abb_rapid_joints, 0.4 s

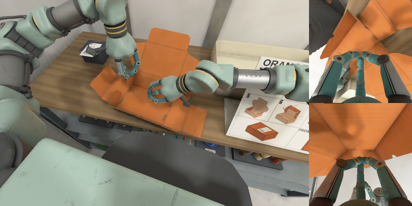R joints 86 18 -100 113 -123 43 128, 418 144 923, 7 71 -70, -83 43 36, 0, tips 0 -1 144, 2 9 146, -7 4 148. L joints 84 51 -66 118 -132 134 85, 423 239 1005, -2 -6 -100, 38 92 -7, 6, tips 0 11 147, 9 -5 147, -10 -5 147. Torso joints 341. Base. Head 19 55. Camera 94 25 1364, 54 18 -83, 32 -95 0
T_ROB_R: MoveAbsJ [86.2,18.1,-99.8,113.1,-122.9,42.8,127.9], vmax, fine, tool0;
T_ROB_R: g_MoveTo 0.0;
T_ROB_R: Set_thumb [0.0,-0.8,143.7];
T_ROB_R: Set_index [2.0,8.6,146.0];
T_ROB_R: Set_middle [-7.2,4.3,147.8];
T_ROB_L: MoveAbsJ [83.8,50.7,-65.8,117.8,-132.0,134.4,85.3], vmax, fine, tool0;
T_ROB_L: g_MoveTo 6.0;
T_ROB_L: Set_thumb [0.0,11.1,146.7];
T_ROB_L: Set_index [9.4,-5.4,146.6];
T_ROB_L: Set_middle [-9.6,-5.5,146.6];
Set_torso [340.6];
Set_base [0.0,0.0,0.0];
Set_head [18.6,55.3];

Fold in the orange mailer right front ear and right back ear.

T_ROB_R: MoveAbsJ [93.0,31.7,-100.1,123.0,-111.8,43.5,119.4], vmax, fine, tool0;
T_ROB_R: Set_thumb [0.0,-3.7,144.0];
T_ROB_R: Set_index [1.1,2.5,144.7];
T_ROB_R: Set_middle [-1.0,1.5,144.4];
T_ROB_L: MoveAbsJ [77.8,48.2,-69.9,120.8,-138.6,129.9,89.0], vmax, fine, tool0;
T_ROB_L: g_MoveTo 6.5;
T_ROB_L: Set_thumb [0.0,11.4,146.8];
T_ROB_L: Set_index [9.6,-5.6,146.9];
T_ROB_L: Set_middle [-9.7,-5.6,146.9];
